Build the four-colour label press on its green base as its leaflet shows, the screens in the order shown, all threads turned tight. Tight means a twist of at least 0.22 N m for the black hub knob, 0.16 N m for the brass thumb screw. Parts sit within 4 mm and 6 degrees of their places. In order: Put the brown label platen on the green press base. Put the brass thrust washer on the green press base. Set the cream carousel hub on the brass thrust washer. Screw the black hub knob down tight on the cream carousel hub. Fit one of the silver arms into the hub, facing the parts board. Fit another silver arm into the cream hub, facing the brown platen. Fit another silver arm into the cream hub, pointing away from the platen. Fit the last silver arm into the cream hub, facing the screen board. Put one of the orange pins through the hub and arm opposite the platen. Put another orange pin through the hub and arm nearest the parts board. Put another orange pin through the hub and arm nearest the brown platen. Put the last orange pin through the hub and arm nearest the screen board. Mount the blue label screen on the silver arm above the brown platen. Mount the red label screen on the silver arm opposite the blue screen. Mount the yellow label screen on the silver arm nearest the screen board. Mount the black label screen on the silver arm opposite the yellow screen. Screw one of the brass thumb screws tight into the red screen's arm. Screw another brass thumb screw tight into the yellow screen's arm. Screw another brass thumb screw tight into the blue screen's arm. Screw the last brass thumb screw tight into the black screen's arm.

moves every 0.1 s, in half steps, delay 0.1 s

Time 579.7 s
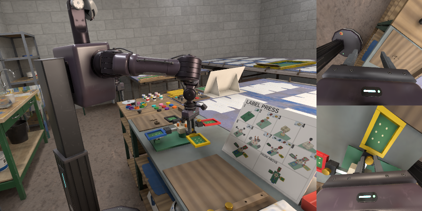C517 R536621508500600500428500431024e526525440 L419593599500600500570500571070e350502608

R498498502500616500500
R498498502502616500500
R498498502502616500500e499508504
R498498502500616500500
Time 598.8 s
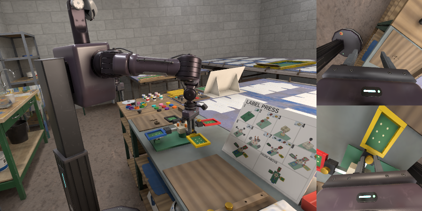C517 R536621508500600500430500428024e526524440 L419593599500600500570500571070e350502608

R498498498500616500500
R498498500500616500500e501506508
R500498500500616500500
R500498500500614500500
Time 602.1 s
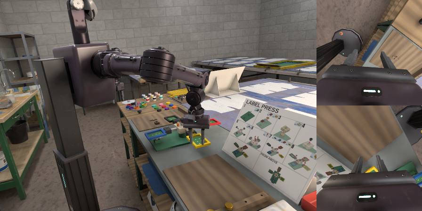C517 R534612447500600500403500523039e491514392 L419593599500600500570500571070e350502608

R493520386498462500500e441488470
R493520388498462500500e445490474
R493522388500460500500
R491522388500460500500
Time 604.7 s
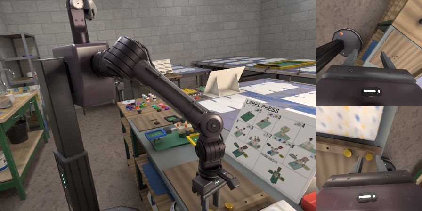C517 R531631378500600500418500443039e478507386 L419593599500600500570500571070e350501608

R496514499
hold
R498500502
hold
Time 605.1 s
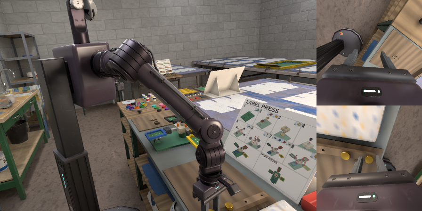C517 R531634378500600500418500443039e480509387 L419593599500600500570500571070e350502608

R498498500500500500474
hold
hold
hold
hold
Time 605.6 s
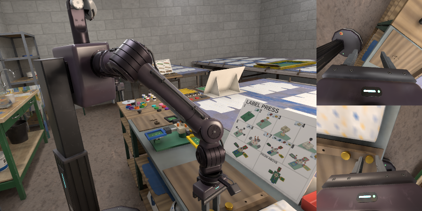C517 R531634378500600500418500443029e481509387 L419593599500600500570500571070e350501608

hold
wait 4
R498484500
R498468500
R496448499e473484492
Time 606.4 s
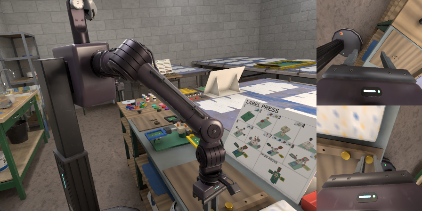C517 R531633378500600500418500443024e480508386 L419593599500600500570500571070e350502608

R495436505500496500500e465478491
R493448523500482500500
R490470547500462500500
R484482577500440500500
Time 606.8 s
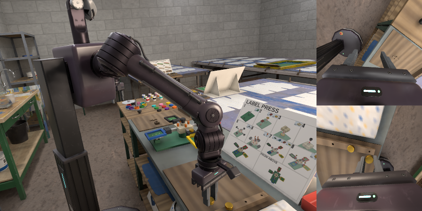C517 R530622381500600500422500438024e473503385 L419593599500600500570500571070e350502608

R478484600500422500500e499480504
R477486614500412500500e505486505
R474488616500410502500e515490506
R475490614502410502500
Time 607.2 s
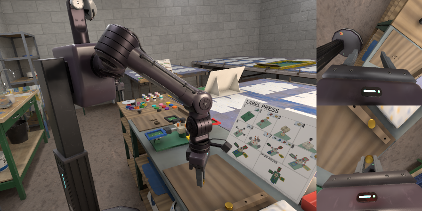C517 R527619401500600500467500406024e473499386 L419593599500600500570500571070e350502608

R475490614502410502500
R475490614500410500500
R474490616500410500500e545522512
R476490616502410500500
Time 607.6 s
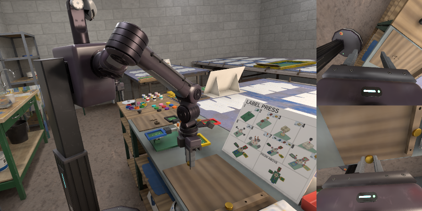C517 R521616427499600499536499407024e481498388 L419593599500600500570500571070e350502608

R477490614502410500500
R475492612500410502500
R477492614500410500500
R476494616500410500500
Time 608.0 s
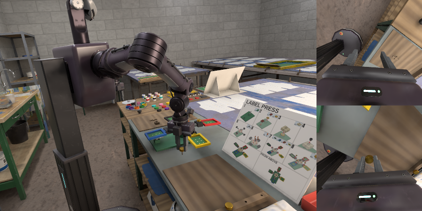C517 R516614456499600499592500460024e499510397 L419593599500600500570500571070e350502608

R475494614500410500500
R477492614500410500500
R477492614500410500500e573562605
R474494616500410500500e569542618
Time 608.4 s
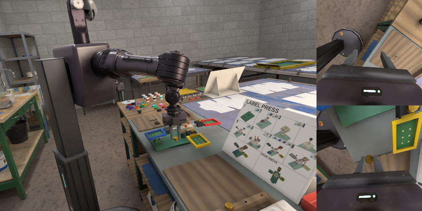C517 R511613478500600499598500520024e511521409 L419593599500600500570500571070e350502608

R474494616500410498500e561516629
R475496614500410498500e552486638
R475496612500410500500e541456643
R478496604500416500500e527442633
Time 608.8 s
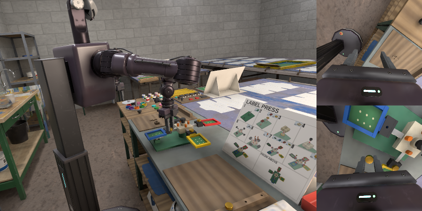C517 R506613504501600499561500579024e525525437 L419593599500600500570500571070e350501608

R482498590502426498500e507458614
R485500565502448500500e500480575
R491502537502470500500e496498544
R496502514502486500500
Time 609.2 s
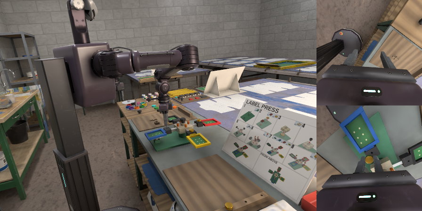C517 R502613524502600500511500599024e528516462 L419593600500600500570500571070e350502608

R498500502
R498500498500500500500
hold
hold
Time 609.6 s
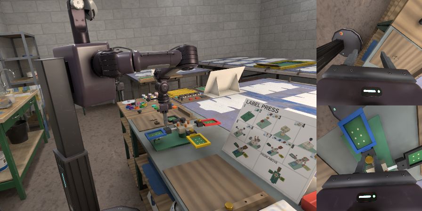C517 R502613526502600500505500600024e528516464 L419593599500600500570500571070e350502608

R499502496500500502500
R499506494499500504500
R499508494499500504500
R501510496
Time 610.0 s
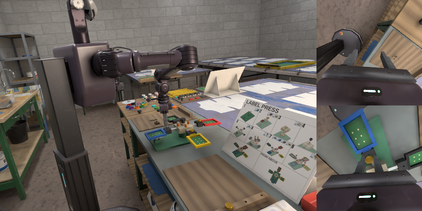C517 R502614526501600500505500600024e528517464 L419593599500600500570500571070e350502608

R500514498
R498516498
R500516498
R500512500500508500500
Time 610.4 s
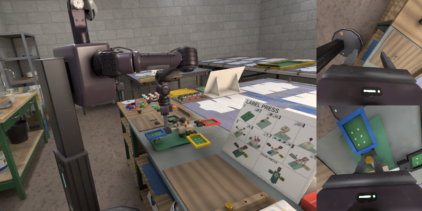C517 R502618526500600500504500600024e528519464 L419593599500600500570500571070e350502608

R500504500500550500500
R500500498502594500500
R501498496502612500500
R501498496500616500500
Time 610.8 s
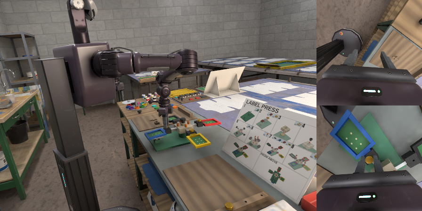C517 R502619526500600500541500591024e528521463 L419593599500600500570500571070e350502608

R498498498498616500500e500510502
R498500498500616500500e499496508
R498500498500616500500
R498500498500616502500e500502502
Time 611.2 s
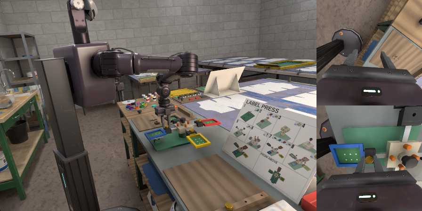C517 R502619526500600500597500526024e528523462 L419593599500600500570500571070e350502608

R498500498500616502500e501492506
R500498498500616500500
R498498498498616500500e499504504
R498498498500618500500e499496506
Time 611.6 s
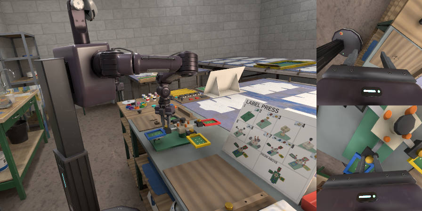C517 R502619526500600500581500441024e528523462 L419593599500600500570500571070e350502608

R500498498500618500500
R500498498500616500500e500502502
R501498496500616500500e499496506
R498498498500618500500
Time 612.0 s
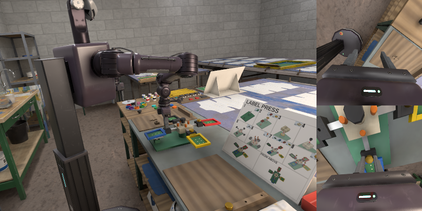C517 R502619526500600500504500400024e528523462 L419593599500600500570500571070e350502608

R498498498500618500500e499500504
R501498496498616500500e501492506
R500498498498616500500
R498498498500616500500e499500504
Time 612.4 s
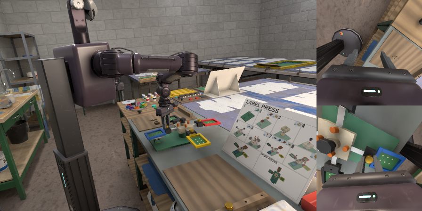C517 R502619526500600500424500435024e528523463 L419593599500600500570500571070e350502608

R498498498500618500500e502492502
R498498498500610500500
R498498498500568500500
hold
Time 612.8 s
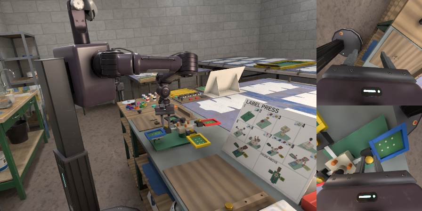C517 R502619526500600500402500522024e528524462 L419593599500600500570500571070e350502608

hold
hold
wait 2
R501500494
R501500494500502500500
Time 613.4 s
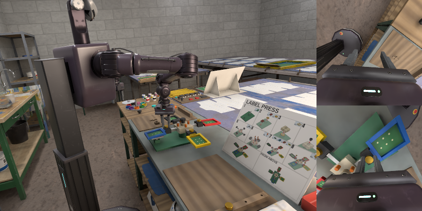C517 R502619526500600500403500525024e528524462 L419593599500600500570500571070e350502608

hold
hold
R500498498500500500510
R500498498500500500509
hold
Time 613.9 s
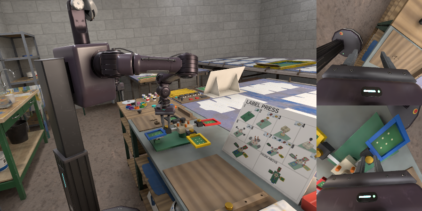C517 R502619526500600500404500526024e528524462 L419593599500600500570500571070e350502608

hold
R498498498500492500500
R498500498500452500500
R498500498500410500500
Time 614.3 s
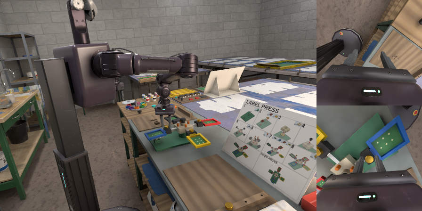C517 R502619526500600500402500519033e528524462 L419593599500600500570500571070e350502608

R500500498500392500500e501482510
R498500498500388500500
R498500498500388500500
R499500496500390500500e501480508
